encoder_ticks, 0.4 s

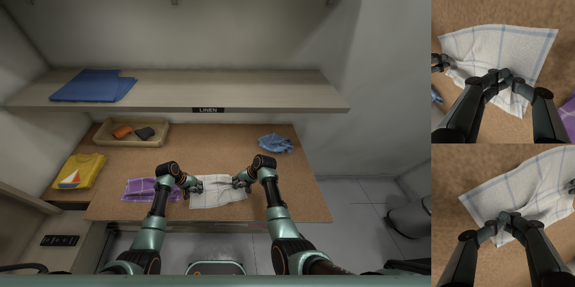R joints 12 -6 77 16 -86 -83, 494 -107 828, 5 37 -93, 10 92 37, 0, tips 0 -7 145, 12 1 145, -12 5 146. L joints 7 -7 81 21 -85 -83, 470 80 827, 6 -46 -88, -11 88 -47, 0, tips 0 11 143, 12 3 144, -12 4 144. Torso joints 836. Base. Head 0 50. Camera 130 0 1593, 64 0 -77, 0 -100 0
2185,1978,2926,2226,1068,1102,0,0,-7,145,12,1,145,-12,5,146,2131,1967,2970,2283,1086,1101,0,0,11,143,12,3,144,-12,4,144,836,0,0,2048,2049,2616

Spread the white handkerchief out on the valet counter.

2158,1976,2957,2223,1062,1102,0,0,18,130,12,-15,136,-12,-14,136,2099,1965,3003,2283,1082,1099,0,0,-7,133,12,16,136,-12,19,135,836,0,0,2048,2049,2616
